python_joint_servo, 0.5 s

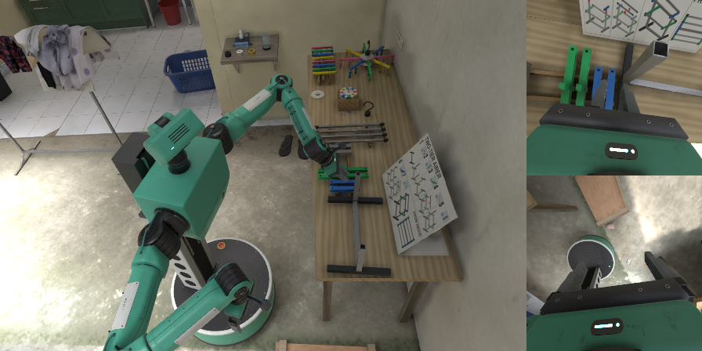R joints 108 77 -88 129 -74 103 -127, 405 -359 255, 0 0 -100, 0 -100 0, 110. L joints 99 68 -108 123 49 -68 78, 590 349 132, 61 12 -79, 21 -98 1, 27. Torso joints 582. Base. Camera 706 -694 1340, -29 60 -75, 94 31 -11
right.servo_j([1.892, 1.350, -1.534, 2.247, -1.292, 1.796, -2.211])
right.gripper.move(0.110)
left.servo_j([1.719, 1.183, -1.877, 2.155, 0.862, -1.188, 1.369])
left.gripper.move(0.027)
torso.move(0.582)
base.move(0.000, 0.000, 0.000)

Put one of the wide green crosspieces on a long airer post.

right.servo_j([1.886, 1.349, -1.523, 2.246, -1.290, 1.800, -2.210])
left.servo_j([1.804, 1.251, -1.888, 1.977, 1.343, -1.275, 1.007])
left.gripper.move(0.028)
torso.move(0.581)
